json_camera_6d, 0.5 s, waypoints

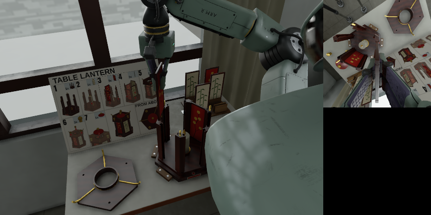R -6 -72 636, 5 78 62, -97 -11 20, 4. Base. Camera 653, -4 -79 -62
{"arm": {"position": [-0.006, -0.072, 0.636], "rotation": [-0.226, 0.614, -0.757, -0.973, -0.106, 0.204], "gripper": 0.004}, "base": [0.000, 0.000, 0.000]}

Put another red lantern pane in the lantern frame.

{"arm": {"position": [-0.001, 0.016, 0.705], "rotation": [-0.226, 0.613, -0.757, -0.973, -0.107, 0.204], "gripper": 0.000}, "base": [0.000, 0.000, 0.000]}
